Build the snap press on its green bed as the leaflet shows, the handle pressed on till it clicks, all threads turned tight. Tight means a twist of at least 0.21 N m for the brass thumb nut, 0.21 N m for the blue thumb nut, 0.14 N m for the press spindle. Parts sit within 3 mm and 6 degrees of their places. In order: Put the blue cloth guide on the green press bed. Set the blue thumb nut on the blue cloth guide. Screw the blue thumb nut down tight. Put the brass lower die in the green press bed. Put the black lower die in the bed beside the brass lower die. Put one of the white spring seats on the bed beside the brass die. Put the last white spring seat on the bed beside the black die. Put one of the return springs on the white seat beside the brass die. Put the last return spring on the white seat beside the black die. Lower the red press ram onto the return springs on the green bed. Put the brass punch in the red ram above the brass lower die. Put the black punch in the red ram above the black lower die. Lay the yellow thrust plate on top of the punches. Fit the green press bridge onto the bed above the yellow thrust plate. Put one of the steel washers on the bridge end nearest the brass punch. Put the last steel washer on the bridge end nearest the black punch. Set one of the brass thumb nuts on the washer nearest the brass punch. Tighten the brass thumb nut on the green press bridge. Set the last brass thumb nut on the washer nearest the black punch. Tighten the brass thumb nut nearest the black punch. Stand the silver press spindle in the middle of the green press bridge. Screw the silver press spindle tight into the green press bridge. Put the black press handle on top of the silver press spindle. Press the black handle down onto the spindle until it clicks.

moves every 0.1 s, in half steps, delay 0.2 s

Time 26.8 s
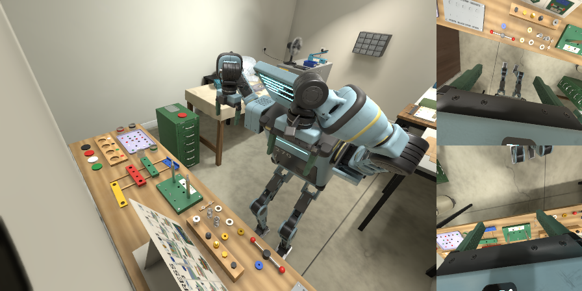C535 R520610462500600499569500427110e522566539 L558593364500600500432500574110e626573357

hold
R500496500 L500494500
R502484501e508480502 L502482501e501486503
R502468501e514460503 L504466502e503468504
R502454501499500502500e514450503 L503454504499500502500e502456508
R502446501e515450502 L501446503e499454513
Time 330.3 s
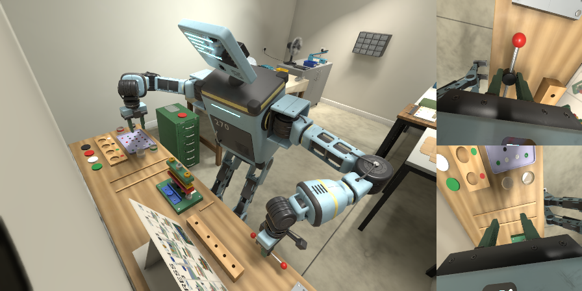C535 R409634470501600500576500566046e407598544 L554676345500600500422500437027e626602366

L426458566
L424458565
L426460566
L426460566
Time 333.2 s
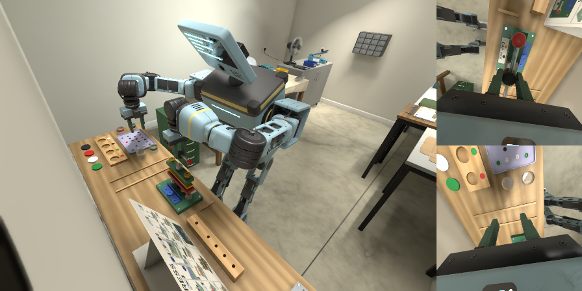C535 R409635470501600500576500566046e407599544 L470634420500600500424500435027e529584370

L498528496
L500522500
L501514503
L502510501
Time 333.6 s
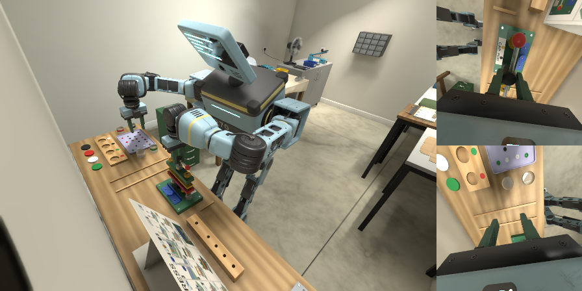C535 R409635470501600500576500566046e407599544 L469640418499600501423500436027e530588369

L500510500
hold
hold
hold
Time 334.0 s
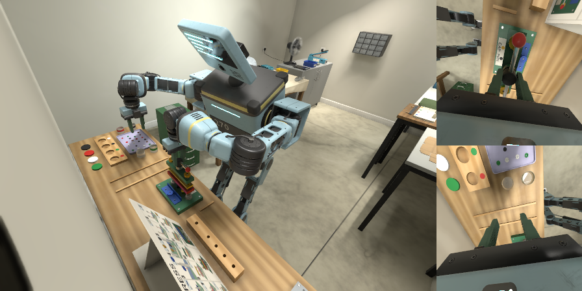C535 R409635470501600500576500566046e407598544 L469642418499600501423500436027e530589369

L500504500
L500508500500500500510
L500508500500500500509
hold
hold
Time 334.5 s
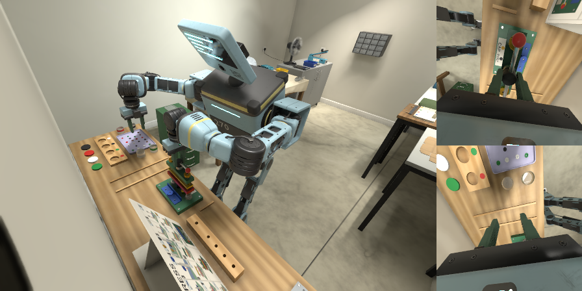C535 R409635470501600500576500566046e407599544 L469643418499600501423500436027e530590369

L500498500
L500484500
L500472500
L502472501
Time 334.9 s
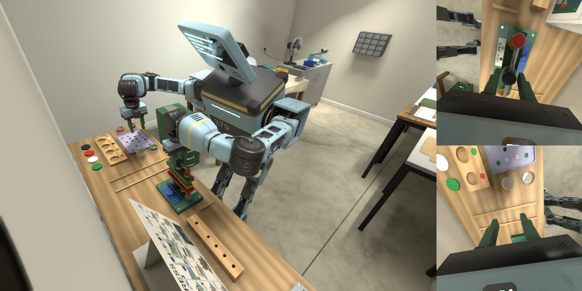C535 R409635470501600500576500566046e407599544 L469643418499600501423500436036e529590369

L502480501498500499500
L500488500
hold
L500500500
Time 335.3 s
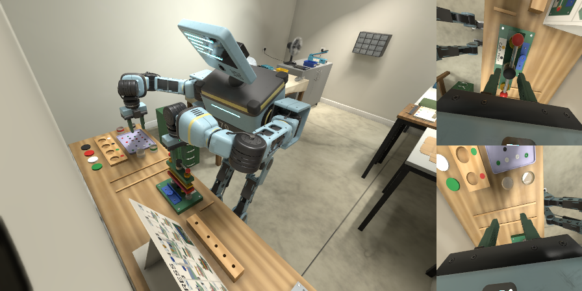C535 R409635470501600500576500566046e407599544 L469638418499600500423500436036e529587369

L500502500500500500472
hold
L500500500
hold
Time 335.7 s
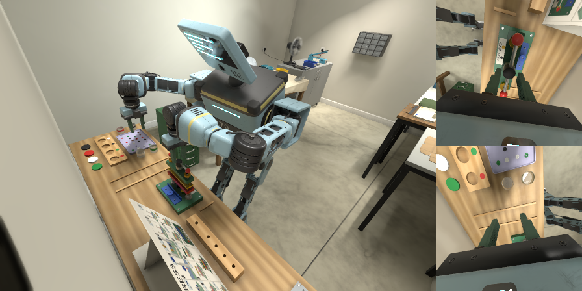C535 R409635470501600500576500566046e407599544 L469637418500600500423500436027e529587369

hold
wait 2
L500506500
L500512500
L500516500
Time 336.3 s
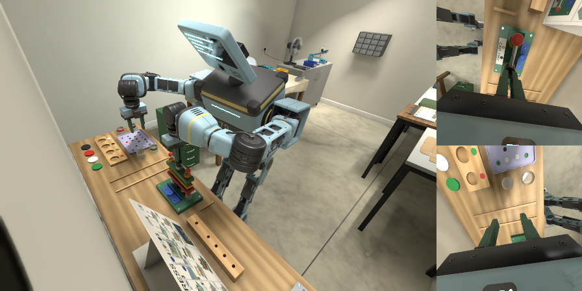C535 R409635470501600500576500566046e407599544 L469637418499600500423500436007e529587369

L500518500
L500524500
L500528500501500498500
L500528500
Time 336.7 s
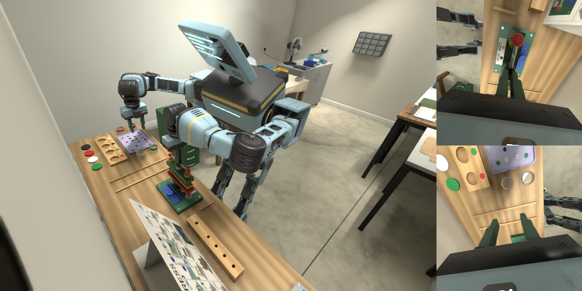C535 R409634470501600500576500566046e407598544 L469639418499600500423500436007e529588369

hold
hold
L500502500
L506478494500500500540e506482499
L531470467500500500540e540478476
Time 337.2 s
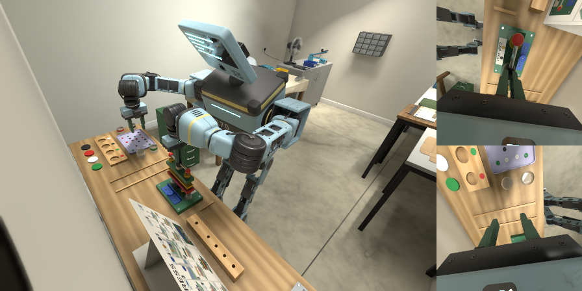C535 R410635470501600500576500566046e407599544 L469639418499600501423500436007e529588369

L560480441500500500538
L576498428
L578506424
L576508423
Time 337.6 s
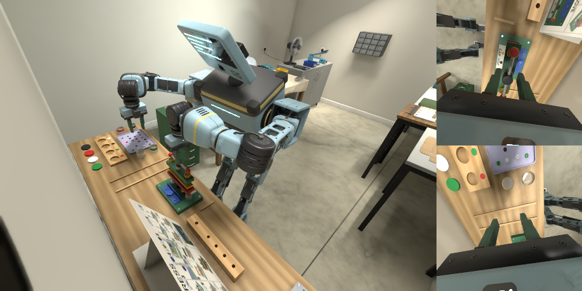C535 R409634470501600500576500566046e407599544 L475635411500600500423500436041e537585364

L575508425
L577508426
L578508424e602504483
L576508423
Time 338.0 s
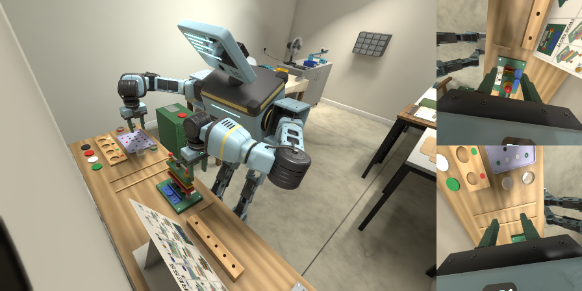C535 R409634470501600500576500566046e407598544 L493636394500600501423500436050e559588355

L575506425
L573506428
L566506435
L547506454498500499500
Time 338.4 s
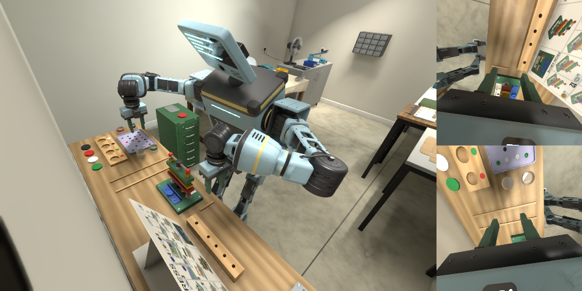C535 R409634470501600500576500566046e407599544 L510638377500600501423500436050e582591352

L527504472
L512502489
L502500497
hold
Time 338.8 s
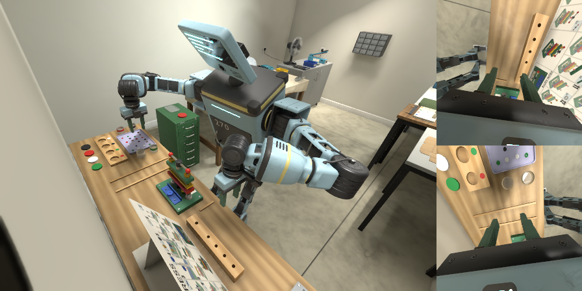C535 R409634470501600500576500566046e407599544 L520639367500600500423500436050e596593353

hold
hold
hold
hold
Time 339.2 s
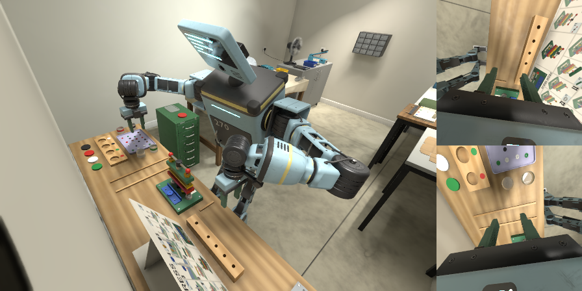C535 R409634470501600500576500566046e407599544 L521639366500600500423500436050e596593353

hold
hold
hold
hold
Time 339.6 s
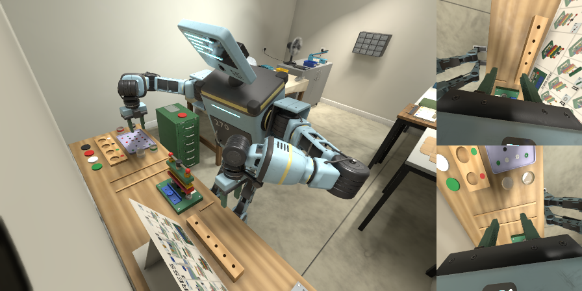C535 R409634470501600500576500566046e407599544 L521639366500600500423500436050e596593353

done
